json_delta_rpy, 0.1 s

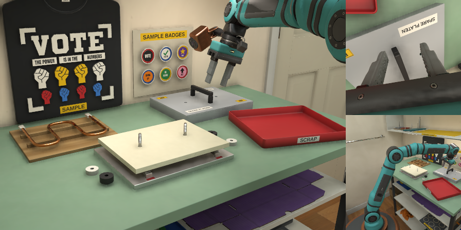R 851 -205 120, 10 28 -96, 4 96 28, 56. Camera -69 590 432, 78 -53 -34, -56 -83 2

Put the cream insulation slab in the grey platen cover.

{"arm": {"position": {"x": -17.7, "y": 4.2, "z": -0.1}, "rotation": {"roll": 3.7, "pitch": -1.2, "yaw": -1.1}}}
